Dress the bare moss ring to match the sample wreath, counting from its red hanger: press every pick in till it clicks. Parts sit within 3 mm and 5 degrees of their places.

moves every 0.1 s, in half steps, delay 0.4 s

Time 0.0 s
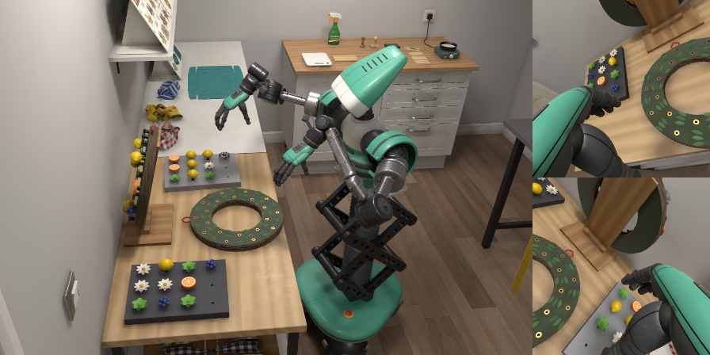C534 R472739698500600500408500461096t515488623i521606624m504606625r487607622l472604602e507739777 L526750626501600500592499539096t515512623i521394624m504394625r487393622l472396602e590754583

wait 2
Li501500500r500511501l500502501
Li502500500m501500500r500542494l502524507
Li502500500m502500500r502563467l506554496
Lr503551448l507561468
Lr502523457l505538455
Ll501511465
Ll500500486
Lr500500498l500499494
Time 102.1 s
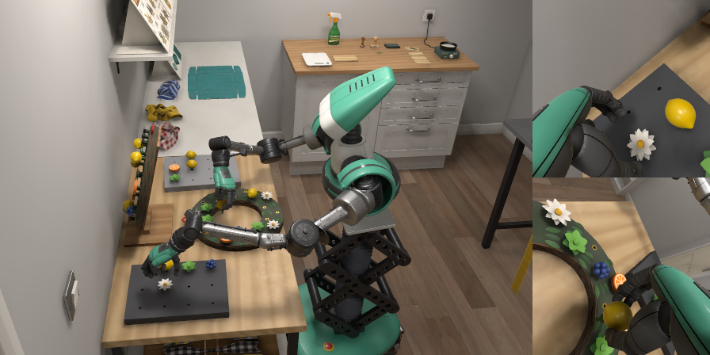C534 R465788631477596486551500414032t514522624i524568625m506569625r490543556l478542551e506779715 L423794553500600500600500506062t515492625i524415625m506415625r490460566l479461560e531758554

hold
hold
hold
R500500500
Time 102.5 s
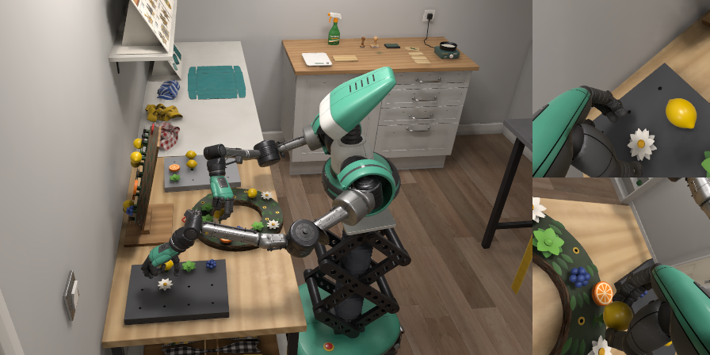C534 R464789622477596485555500416032t514522624i524568625m506569625r490543556l478542551e505776707 L423795553500600500600500506062t515492625i524415625m506415625r490460566l479461560e531758554

R501510502
R502530508
R504540507
R503534503
R499522498
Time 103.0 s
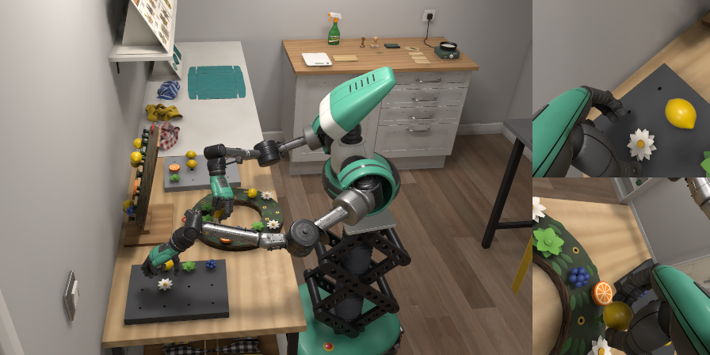C534 R464789622477596485555500416032t514522624i524568625m506569625r490543556l478542551e505776707 L423795553500600500600500506062t515492625i524415625m506415625r490460566l479461560e531758554

R497516495
R497512495
R498508494
R499506496
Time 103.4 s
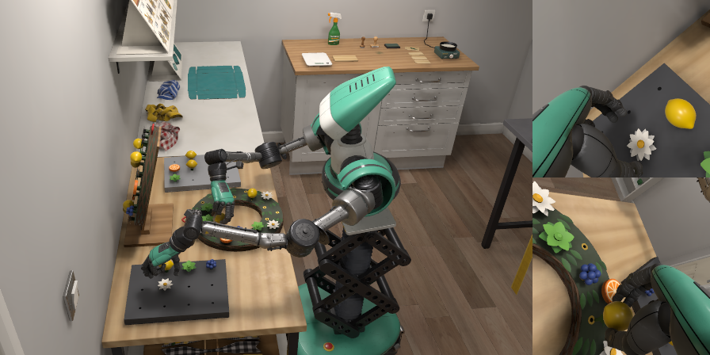C534 R464796623477596485555500416032t514522624i524568625m506569625r490543556l478542551e507780709 L423795553500600500600500506062t515492625i524415625m506415625r490460566l479461560e531758554

R500506500
hold
hold
hold
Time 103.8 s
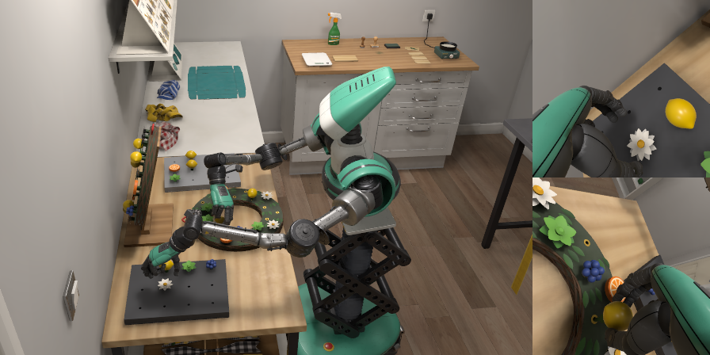C534 R464798622477596485555500416032t514522624i524568625m506569625r490543556l478542551e507780708 L423795553500600500600500506062t515492625i524415625m506415625r490460566l479461560e531758554

R499510502 L500522500e505502497
R497518505 L502544499
R497526505 L501552498
R497524503 L500544500t500498500i500503500m500503500
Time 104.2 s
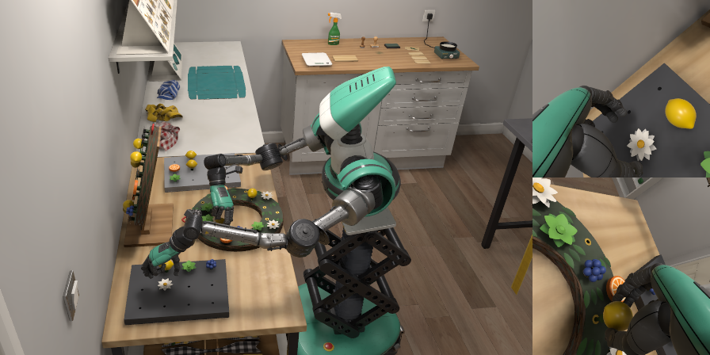C534 R464799622477596485555500416032t514522624i524568625m506569625r490543556l478542551e507781708 L423795553500600500600500506062t515492625i524415625m506415625r490460566l479461560e531758554

R499518502 L500530500t500493500i500508500m500508500
R499508502t500508498i499495499m501496499 L501516502t500489500i500512500m500512500
R501496502t501502500i500499500m500499500 Lt500489500i500512500m500512500
R501488502t501498500i500502500m500501500 Lt500490500i499511500m500511500
